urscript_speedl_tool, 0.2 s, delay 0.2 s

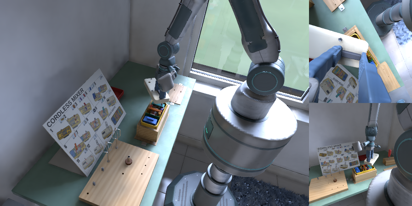R 110 687 845, 1 100 -8, 33 -8 -94, 48. Base. Camera 1661, 7 66 75, 99 -10 0

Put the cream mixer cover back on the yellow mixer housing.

speedl(in_tool([-0.086, 0.130, 0.013, 0.04, -0.04, 1.09]), a=5)
rq_move(145)
set_base([0.000, 0.000, 0.00])
